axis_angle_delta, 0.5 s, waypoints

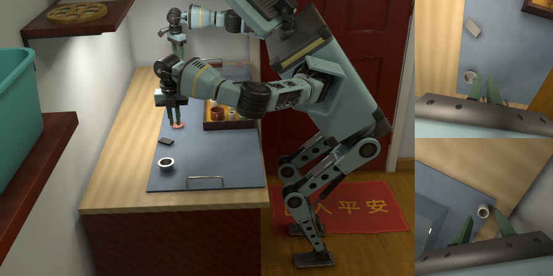R 647 -499 87, 0 0 -100, 64 -77 0, 50. L 575 366 167, -1 -1 -100, -100 0 1, 13. Base. Camera 359 1755 931, 7 -85 -52, -100 -3 -7

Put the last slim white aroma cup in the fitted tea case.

right position: 0.0 0.0 0.1
left position: 4.0 6.8 -1.0; rotation: 0.79 -0.39 0.47 1.0
base: 0.0 0.0 0.0
